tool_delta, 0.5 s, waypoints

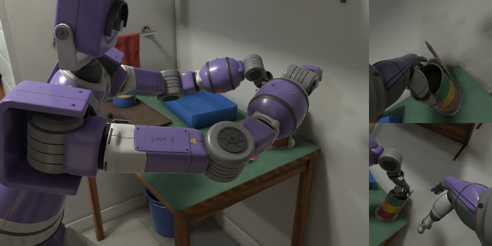R 341 396 1013, 27 82 50, 39 -57 72, 96, tips 15 -12 123, 21 106 124, 4 106 125, -13 107 122. L 336 550 1236, 11 99 4, -84 11 -53, 96, tips 15 7 123, 24 -130 110, 2 -108 126, -15 -104 121. Base. Camera 1461, -1 43 90, 100 2 0

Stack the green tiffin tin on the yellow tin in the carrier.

R500500500500500501500t500500500r500500500 L500500502500500500500t505526490i500500501m501484496r499482494 B500500500
